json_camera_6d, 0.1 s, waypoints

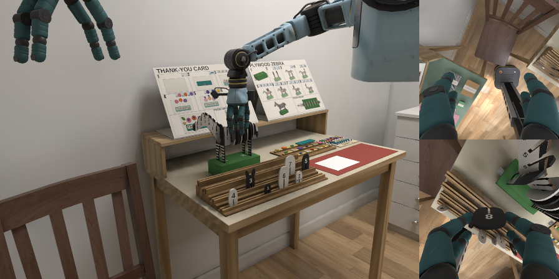R 97 -39 976, 5 96 26, 30 -26 92, 50, tips 19 -33 131, 19 33 131, -19 40 131, -19 -40 131. L -206 -131 438, 5 96 26, 45 -26 85, 112, tips 19 66 131, 19 -66 131, -19 -66 131, -19 66 131. Base. Camera 427, -4 -96 -26
{"right": {"position": [0.097, -0.039, 0.976], "rotation": [-0.952, -0.033, 0.305, 0.303, -0.262, 0.916], "gripper": 0.050, "thumb": [0.019, -0.033, 0.131], "index": [0.019, 0.033, 0.131], "middle": [-0.019, 0.040, 0.131], "ring": [-0.019, -0.040, 0.131]}, "left": {"position": [-0.206, -0.131, 0.438], "rotation": [-0.890, -0.080, 0.449, 0.454, -0.255, 0.854], "gripper": 0.112, "thumb": [0.019, 0.066, 0.131], "index": [0.019, -0.066, 0.131], "middle": [-0.019, -0.066, 0.131], "ring": [-0.019, 0.066, 0.131]}, "base": [0.000, 0.000, 0.000]}

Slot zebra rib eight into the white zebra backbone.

{"right": {"position": [0.087, -0.081, 1.024], "rotation": [-0.993, 0.076, -0.085, -0.102, -0.255, 0.961], "gripper": 0.036, "thumb": [0.019, -0.028, 0.130], "index": [0.019, 0.025, 0.130], "middle": [-0.019, 0.040, 0.131], "ring": [-0.019, -0.041, 0.131]}, "left": {"position": [-0.205, -0.131, 0.439], "rotation": [-0.890, -0.080, 0.449, 0.454, -0.255, 0.854], "gripper": 0.112, "thumb": [0.019, 0.066, 0.131], "index": [0.019, -0.066, 0.131], "middle": [-0.019, -0.066, 0.131], "ring": [-0.019, 0.066, 0.131]}, "base": [0.000, 0.000, 0.000]}
